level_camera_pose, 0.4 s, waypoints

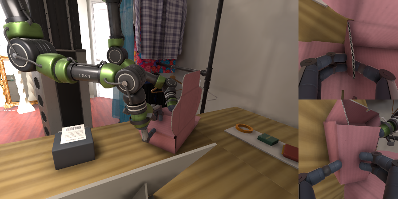R 41 279 502, 48 65 58, 27 -74 61, 32, tips 0 -21 125, 12 29 131, -12 29 131. L 201 357 678, 52 74 -42, -57 -7 -82, 0, tips 0 8 129, 12 -10 130, -12 -8 130. Base. Camera 1174, 1 32 95, 100 -4 0
R510570376548565558527426561032t500500500i500500500m500500500 L550589419552574458443493418000t500500500i500500500m500500500 B500500500

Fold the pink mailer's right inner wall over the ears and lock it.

R511573377547569555529429564059t500469509 L549590419551575457442493419000t500486490i500515492m500511494
